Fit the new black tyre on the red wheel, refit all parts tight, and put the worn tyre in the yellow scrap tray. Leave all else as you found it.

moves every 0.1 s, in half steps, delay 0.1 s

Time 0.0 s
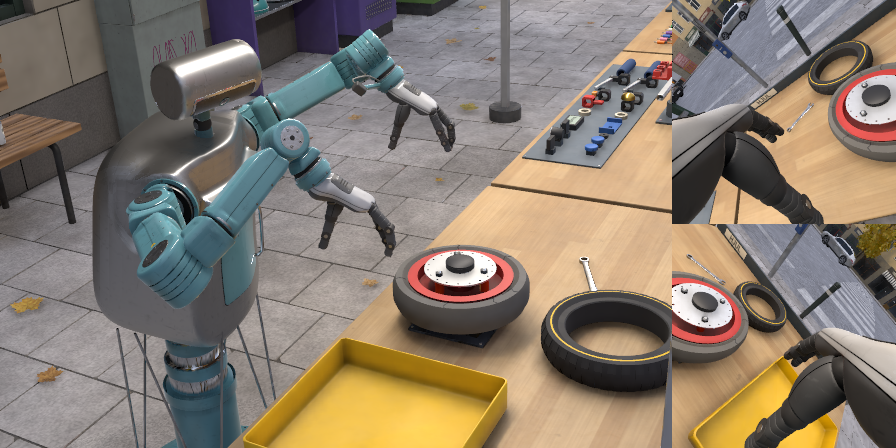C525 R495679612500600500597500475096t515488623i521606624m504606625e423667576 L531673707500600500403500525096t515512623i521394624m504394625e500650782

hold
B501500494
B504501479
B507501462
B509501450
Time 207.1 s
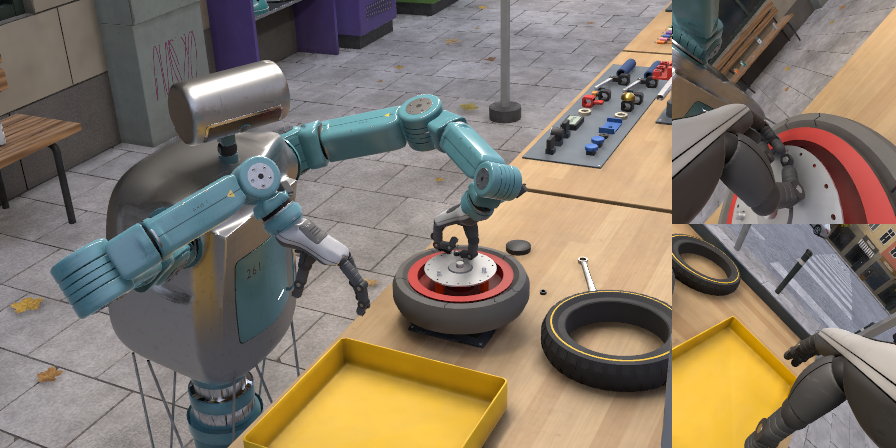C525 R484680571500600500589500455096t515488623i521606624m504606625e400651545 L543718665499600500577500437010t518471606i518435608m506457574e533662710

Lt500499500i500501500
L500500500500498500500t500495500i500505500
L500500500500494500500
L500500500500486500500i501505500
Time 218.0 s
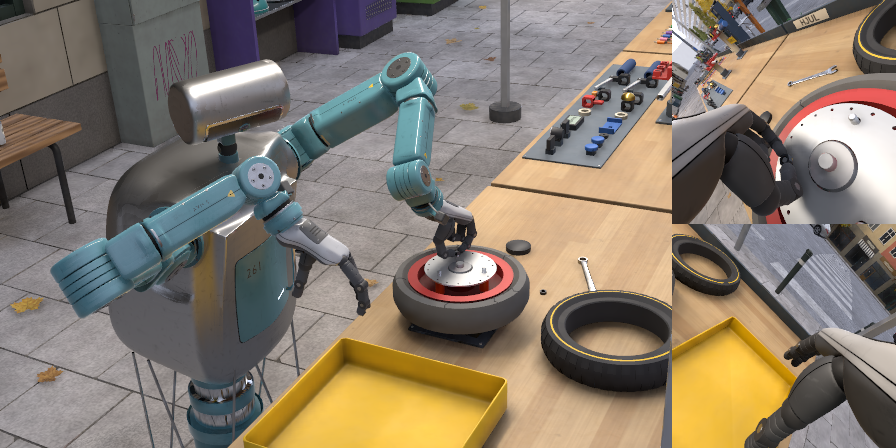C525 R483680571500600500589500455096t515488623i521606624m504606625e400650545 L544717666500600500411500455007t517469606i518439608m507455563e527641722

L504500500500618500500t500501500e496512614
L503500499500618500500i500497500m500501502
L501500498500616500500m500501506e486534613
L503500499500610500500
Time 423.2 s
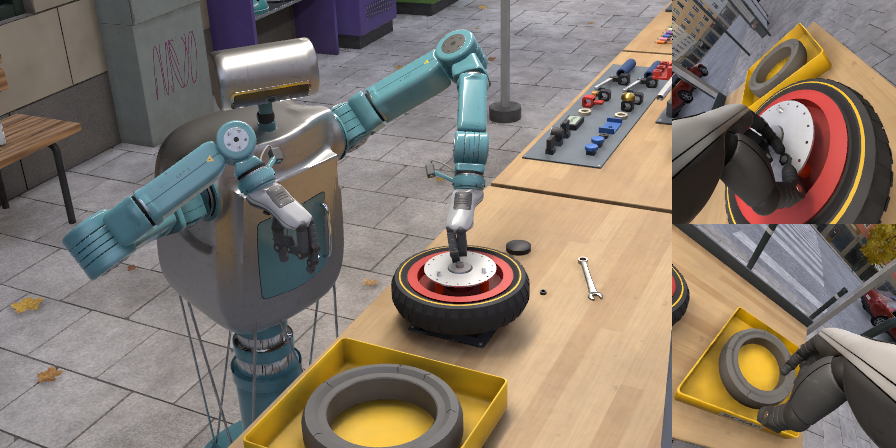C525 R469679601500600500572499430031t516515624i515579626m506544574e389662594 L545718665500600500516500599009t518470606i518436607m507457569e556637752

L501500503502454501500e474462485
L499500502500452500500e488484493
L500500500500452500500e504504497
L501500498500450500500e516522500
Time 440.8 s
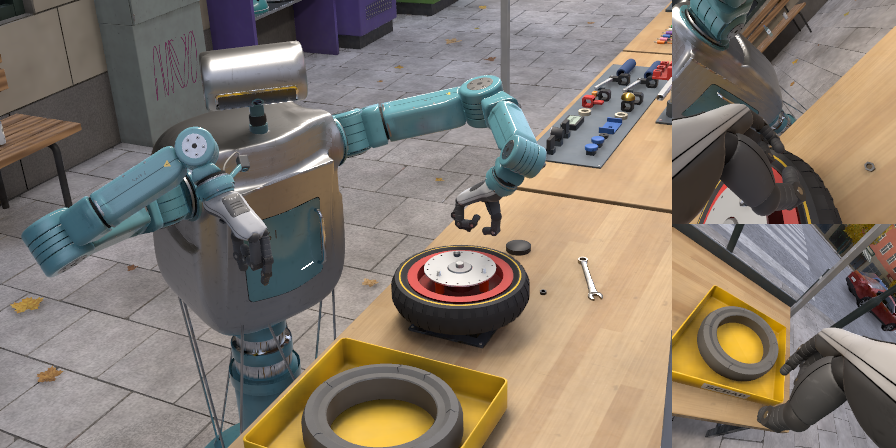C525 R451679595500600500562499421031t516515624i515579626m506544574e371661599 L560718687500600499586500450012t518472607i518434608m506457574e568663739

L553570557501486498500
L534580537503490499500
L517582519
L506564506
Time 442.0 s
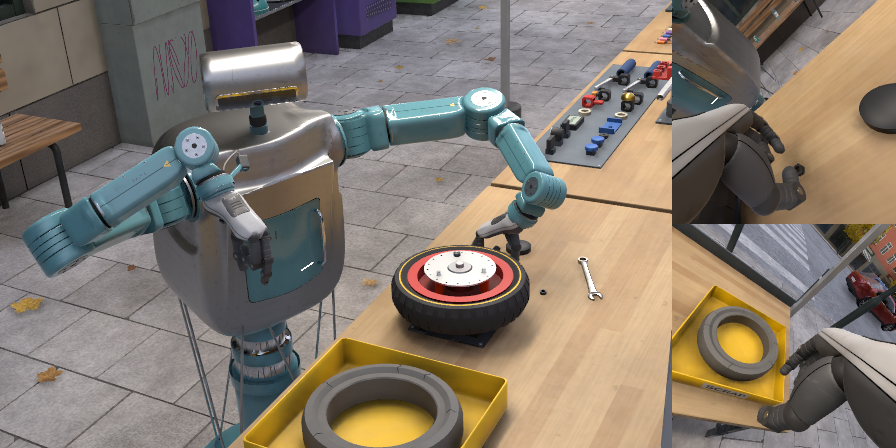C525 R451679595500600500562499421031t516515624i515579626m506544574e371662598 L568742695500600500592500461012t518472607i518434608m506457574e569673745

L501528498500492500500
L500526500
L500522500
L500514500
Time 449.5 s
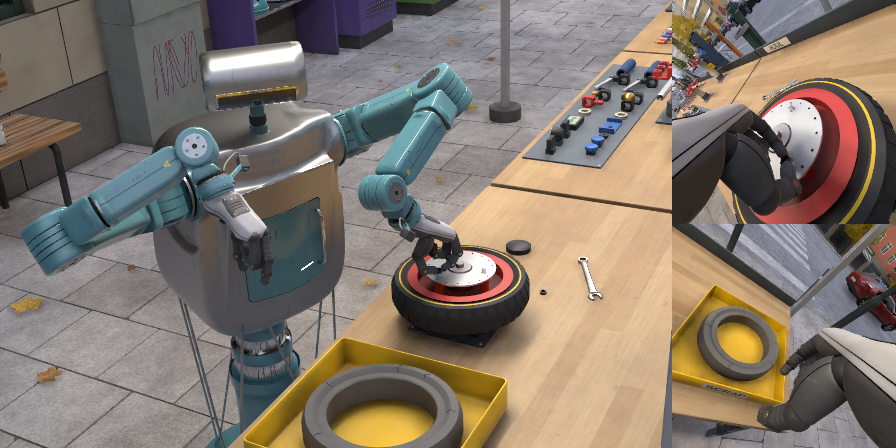C525 R451679595500600500562499421031t516515624i515579626m506544574e371661599 L533717648500600500411500454002t518466606i518442608m506456563e542642694

hold
hold
L500504500500502500500
L499506502500506500500
L499504502500520500500
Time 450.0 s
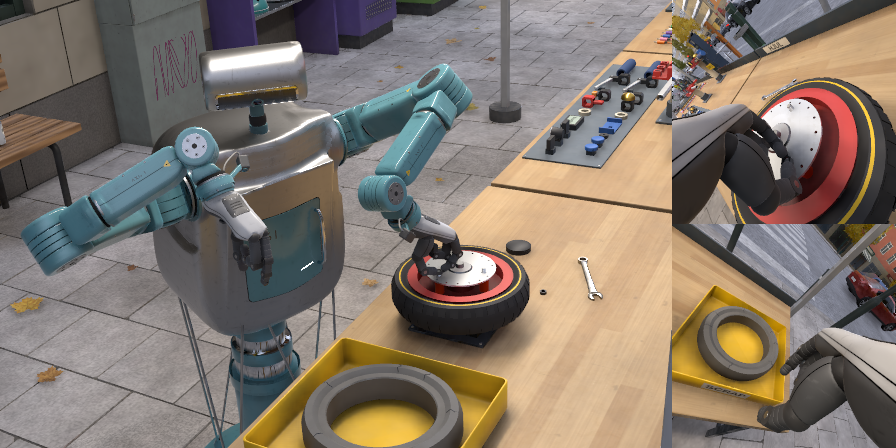C525 R451679595500600500562499421031t516515624i515579626m506544574e371661599 L533717648500600500411500455003t518466607i519443607m506455562e542642695

L502504501500538500500
L503504499499570502500e523486538
L503504499499600502500
L504504500500614500500e547490576
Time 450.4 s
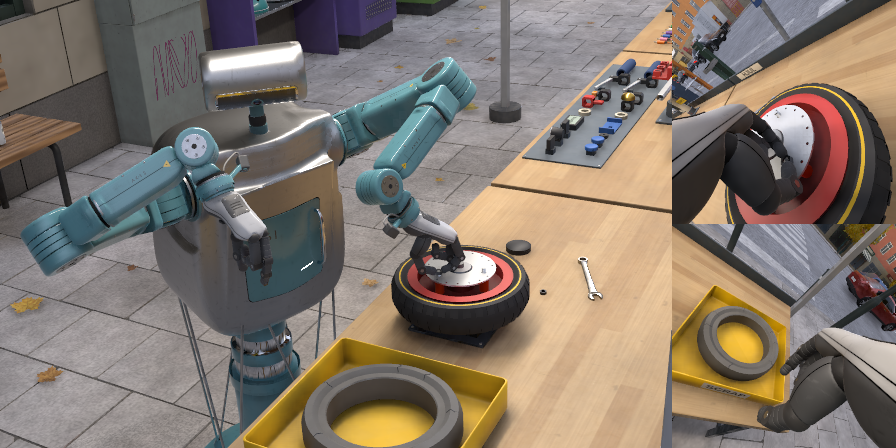C525 R451679595500600500562499421031t516515624i515579626m506544574e371661599 L533717648500600499400500502003t519466607i519443607m506455562e547639703

L503504499500618500500
L503504499500618500500e556516597
L501504498500618500500
L500502500501612498500
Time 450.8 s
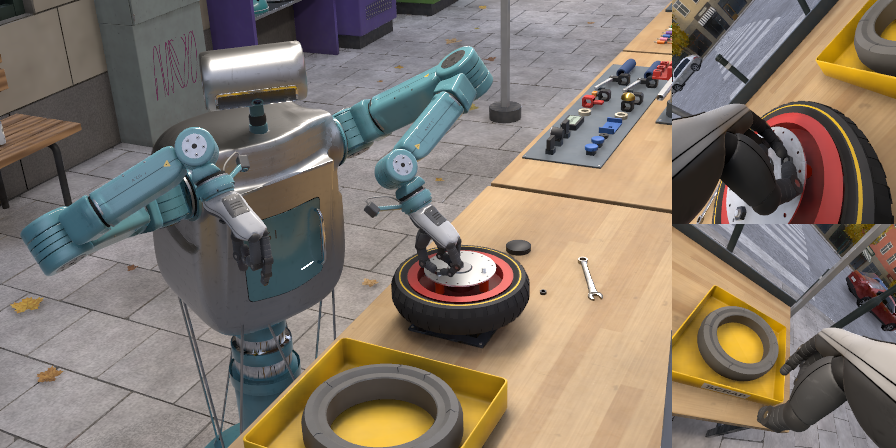C525 R451679595500600500562499421031t516515624i515579626m506544574e371661599 L534717647500600500436500576003t519466607i519443607m506455562e558642722

L500502500500606500500e532530579
L500504500500594500500
L500502500498582499500
L500502500499576502500e518542521
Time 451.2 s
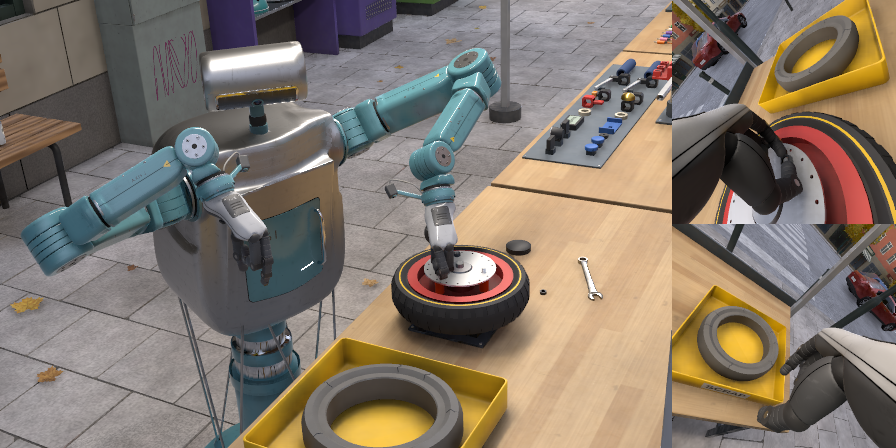C525 R451679595500600500562499421031t516515624i515579626m506544574e371661599 L534717647500600500499500600002t519466607i518442607m506455562e563647734

L499502497499576502500e527574513
L498504499500576500500e526592498
L500504500500578500500e519588483
L500504500500588500500e510588465
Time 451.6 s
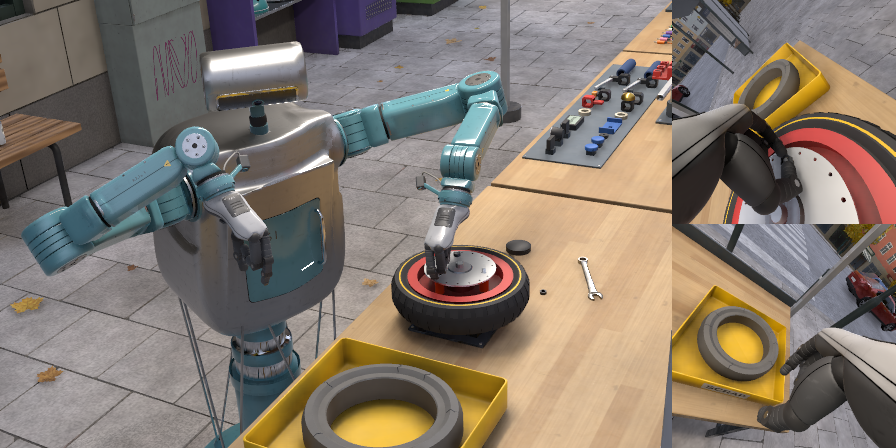C525 R451679595500600500562499421031t516515624i515579626m506544574e371661599 L533717646500600500552500585002t519466607i519442607m506455562e568663734

L500504500500602500500
L499504502500612500500
L497504501500618500500
L497504501502620501500
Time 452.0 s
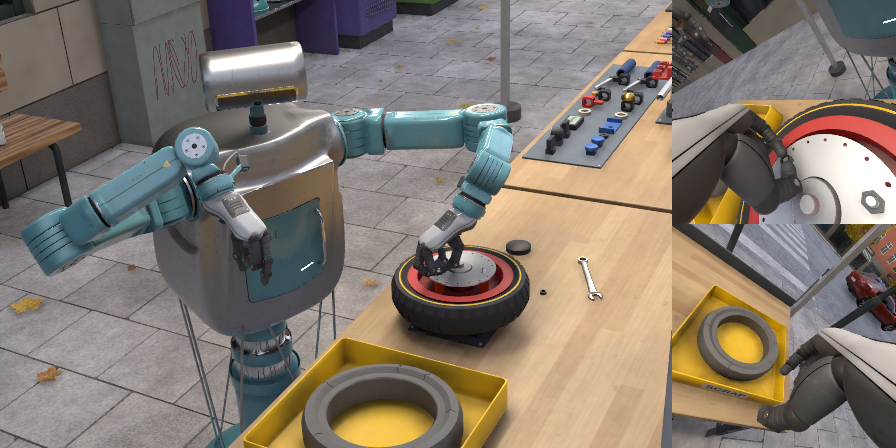C525 R451679595500600500561499421031t516515624i515579626m506544574e371661599 L533717646501600500597499523002t518466607i518442607m506455562e566674718

L499504502502618501500e455496395
L498504504500618500500
L498504504500618500500e446476415
L498504504501618498500e443450425
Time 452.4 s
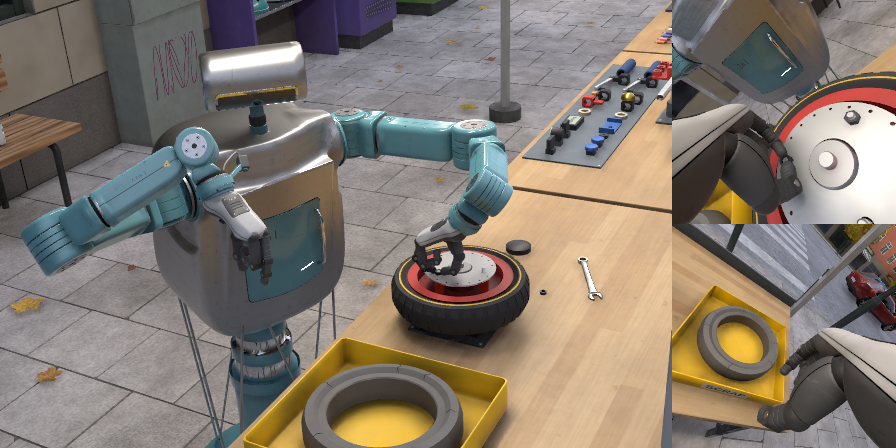C525 R451679595500600500562499421031t516515624i515579626m506544574e371661599 L532717647499600499581500441002t518466607i519442607m506455562e555672698

L501502503501618498500e442432443
L501500503501592498500
L501500503501546498500e481478485
L502502501
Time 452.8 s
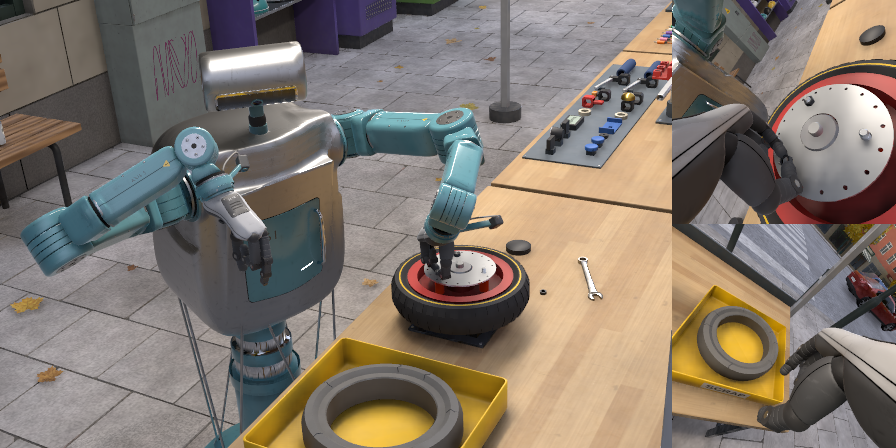C525 R451679595500600500562499421031t516515624i515579626m506544574e371661599 L532717647500600500531500405003t519466607i519442607m506455562e547662690

hold
hold
L500502500500498500500t499498499i500502499
L500502500500488500500t500501500i500501500
L501502498500446500500i500499500
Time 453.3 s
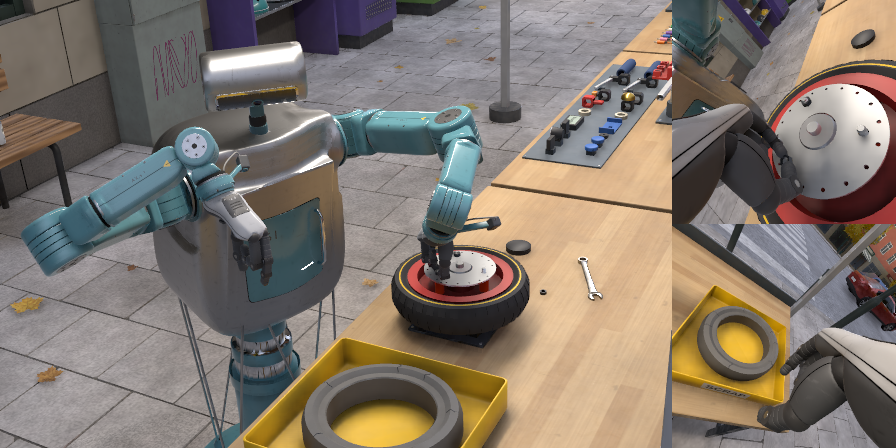C525 R451679595500600500562499421031t516515624i515579626m506544574e371661599 L532717647500600500531500405003t518467607i518443607m506455562e547662690

L502502496500404500500t500502500i500498500e534510537
L504502497499382502500t500502500i500497500e549504557
L504500497499378502500t500503501i499497500e554496576
L503498499499378502500t500503500i499497500
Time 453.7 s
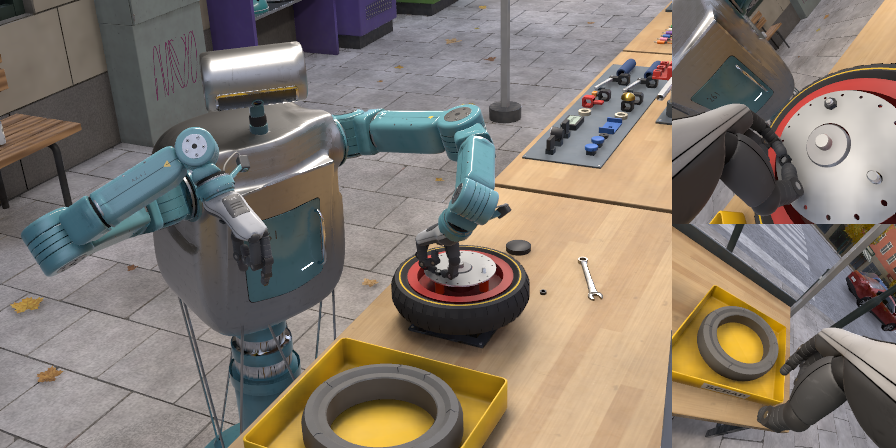C525 R451679595500600500562499421031t516515624i515579626m506544574e371661599 L533718647501600500584499446007t518469607i518439607m506455562e556663701

L503498499499380502500t500501500e548484600
L503498499499380502500i500498500m500501504
L503498499499380502500m500502507e527468604
L504498500499384502500m500501508
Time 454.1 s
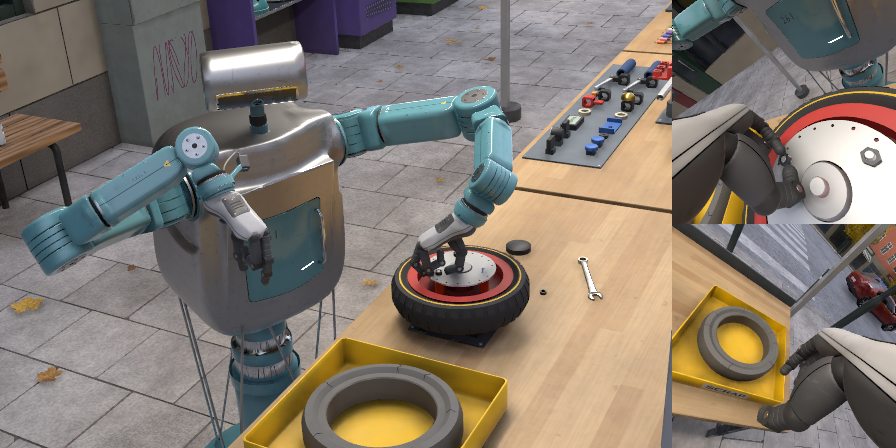C525 R451679595500600500562499421031t516515624i515579626m506544574e371661599 L533718646501600500595499531009t518470607i518437607m506455564e564658722

L503500504499392502500m500500506e497442571
L502502505499410502500t501502500m500500504
L501498503496430503500
L500500500497444501500m500500502e466428504
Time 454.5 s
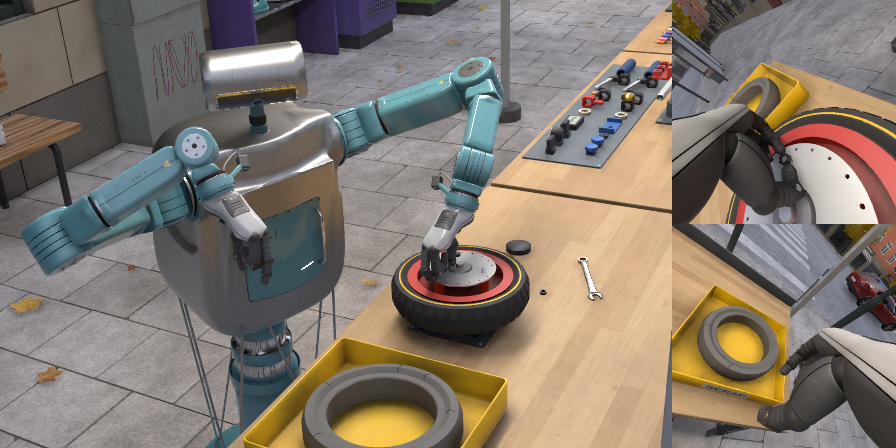C525 R451679595500600500562499421031t516515624i515579626m506544574e371661599 L534718647500600501551499586009t518470607i518436608m506456572e562646733

L500500500500448500500
L501498503502448501500e447422480
L501498503500450500500m500500501e464450487
L499500502500454500500e484482491
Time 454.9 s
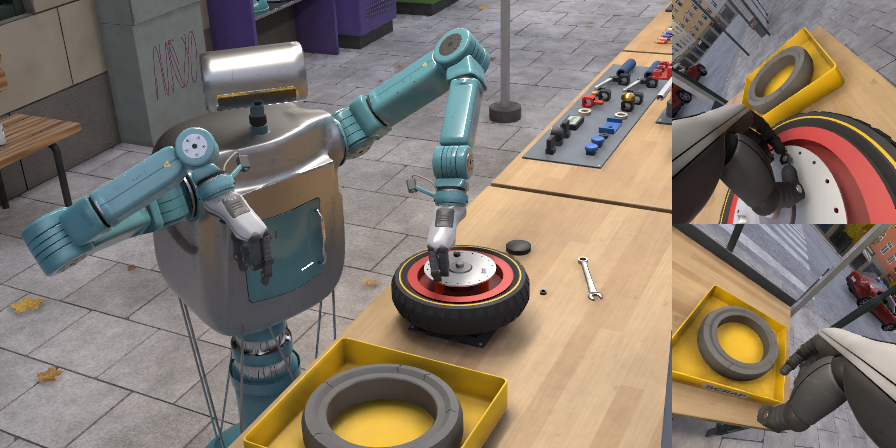C525 R451679595500600500562499421031t516515624i515579626m506544574e371661599 L534718647500600500515500599009t518470606i518436608m506456573e553631730

L500500500500456500500e502504496
L501500498500456500500e514520499
L501498498499456502500e520528497
L500500500500438500500e523538483
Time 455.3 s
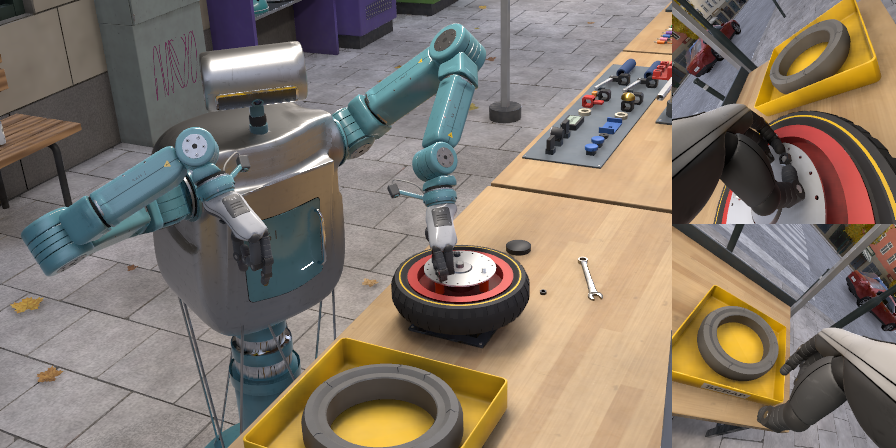C525 R451679595500600500562499421031t516515624i515579626m506544574e371661599 L534718647500600500483500599009t518470606i518436608m506457574e555634729

L501500503500410500500e510534453
L501500503500390500500
L499500502500382500500
L497500501501380498500e438480397
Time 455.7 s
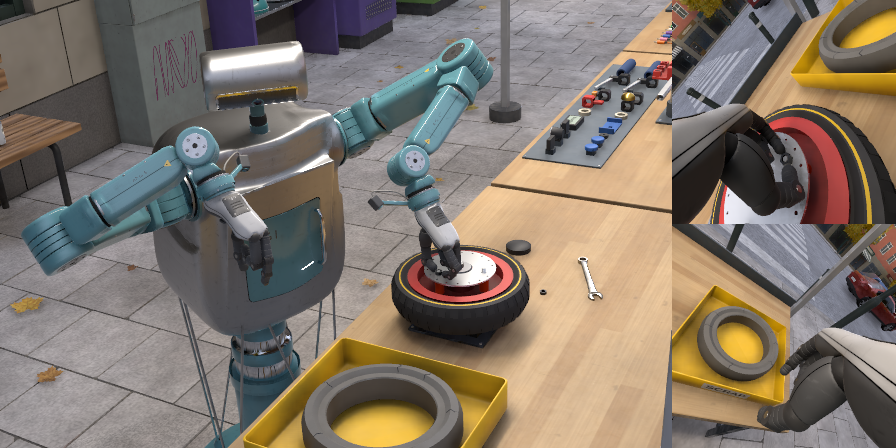C525 R451679595500600500562499421031t516515624i515579626m506544574e371661599 L534717648499600500425499566009t518470606i518436608m506457574e553637715

L497500501501378498500
L496500503501378498500
L496502503500380500500e469536428
L497500501500406500500
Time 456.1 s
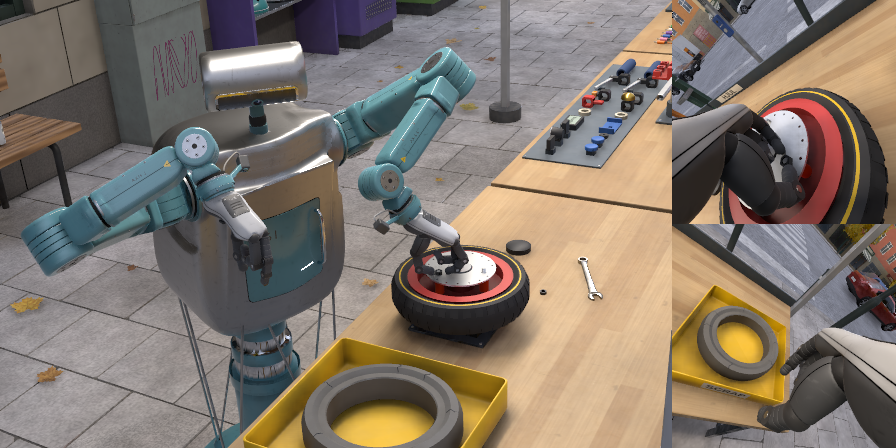C525 R451679595500600500561499421031t516515624i515579626m506544574e371661599 L533717648500600500401500483009t518470606i518436608m506457574e542639697

L497500501503454499500
L499500502501488498500
hold
hold
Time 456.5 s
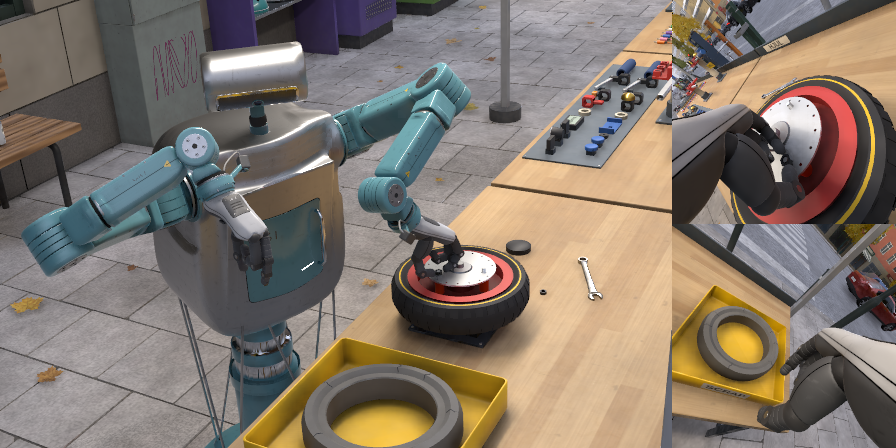C525 R451679595500600500562499421031t516515624i515579626m506544574e371661599 L533717648500600500412500453009t518470606i518436608m506457574e541641694

L501500498500504500500t500495500i500505500
L501500498500508500500
L500500500500518500500
L502500501500534500500t500502500i501505500
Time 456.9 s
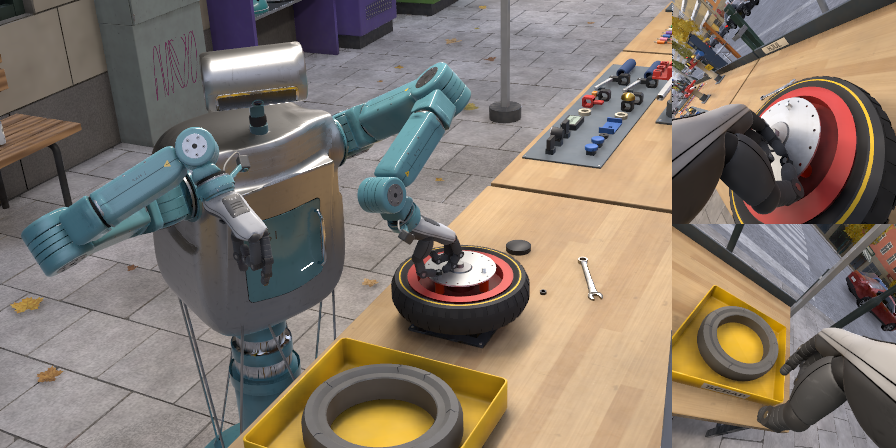C525 R451679595500600500562499421031t516515624i515579626m506544574e371661599 L533718648500600500410500457004t518468607i518440608m506457574e541641695

L504500500500566500500t500501499i500501499
L504500500499598502500t500498498i500502498m500500498
L503500499499614502500t500495498i500502498m500500497e547490576
L503500499500616500500t500497499m500500497
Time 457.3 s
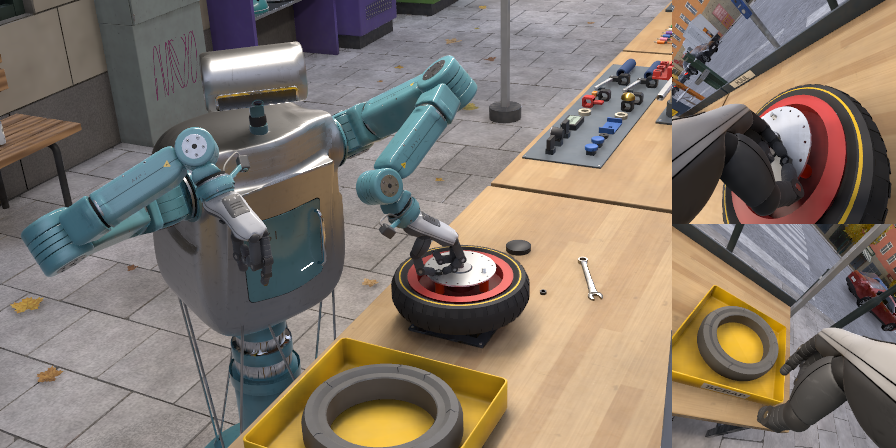C525 R451679595500600500562499421031t516515624i515579626m506544574e371661599 L533718648500600500401500511004t518468606i518442607m506456573e549639706

L503500499500616500500t500496499i500503499m500500497e554512596
L503500499500616500500i501504499m500500497
L501500498500610500500m500500497e546532594
L501502498499604502500m500500497
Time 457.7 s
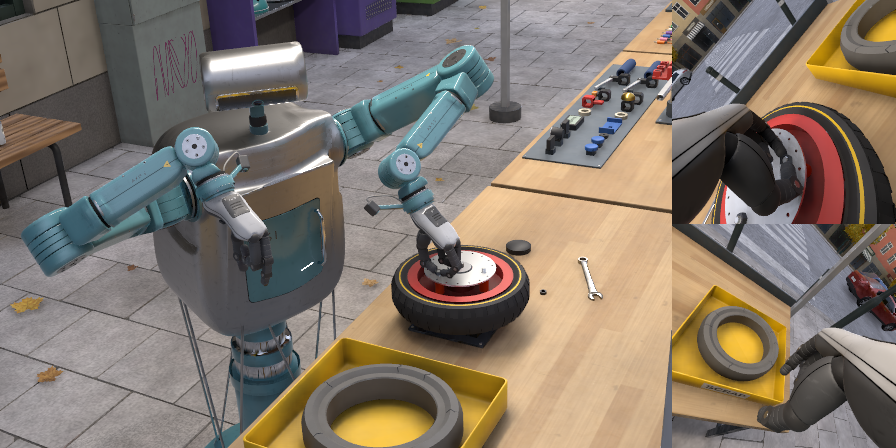C525 R451679595500600500562500421031t516515624i515579626m506544574e371661599 L534717647500600500443500582002t518466606i519442607m507456569e560643726

L501502498499592502500m500500497e521524557
L501502498499580502500m500500497
L499500497500572500500e514530519
L499502497499570502500i500505498m500499497e523558513
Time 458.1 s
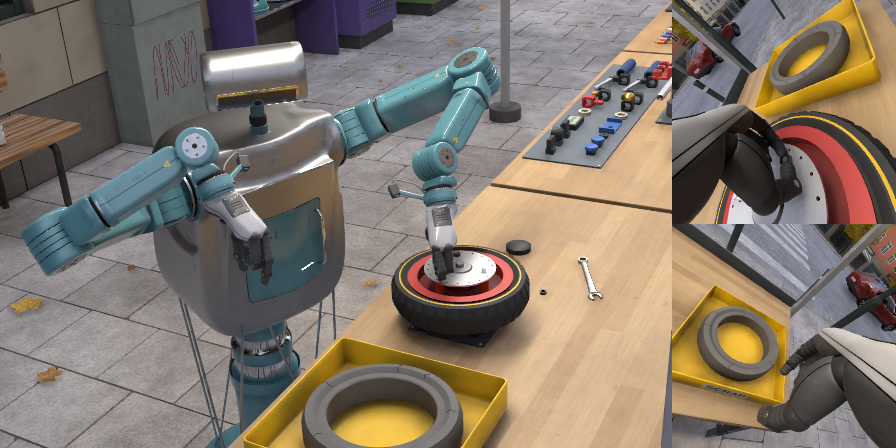C525 R451679595500600500562499421031t516515624i515579626m506544574e371661599 L534718647501600500505500600002t518466606i519442608m507456565e564648735

L501502498499574502500e529582502
L500500500500576500500e522588489
L500502500501582498500e514584471
L500502500501594498500
